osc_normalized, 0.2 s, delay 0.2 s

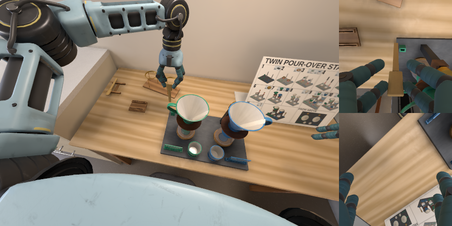R 301 -441 1021, 0 0 -100, 63 78 0, 112, tips 19 -66 131, 19 66 132, -19 66 132, -19 -66 131. L 484 85 998, -15 1 -99, 2 -100 -1, 30, tips 18 23 131, 19 -23 131, -19 -18 131, -19 19 131. Base. Head 12 57. Camera 121 12 1341, 53 11 -84, 20 -98 0

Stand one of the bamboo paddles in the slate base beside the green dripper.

[0.000, 0.000, 0.000, 0.000, 0.000, 0.000, -0.99, 0.000, 0.000, 0.000, 0.000, 0.000, 0.000, 0.000, 0.000, 0.000, 0.000, 0.000, 0.000, 0.002, -0.001, -0.026, 0.000, 0.000, 0.000, 0.47, 0.000, 0.000, 0.000, 0.000, 0.000, 0.000, 0.000, 0.000, 0.000, 0.000, 0.000, 0.000, 0.000, 0.000, 0.000, 0.000, 0.000]
